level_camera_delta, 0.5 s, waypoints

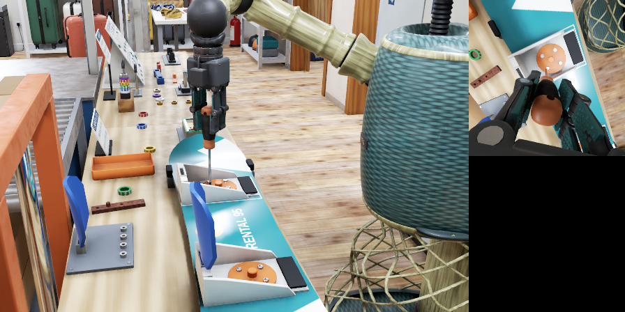R -55 372 1067, 0 100 0, 87 0 -49, 31. Base. Camera 600, 0 39 92, 100 0 0

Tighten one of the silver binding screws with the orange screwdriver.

R501501499500382500491 B500500500
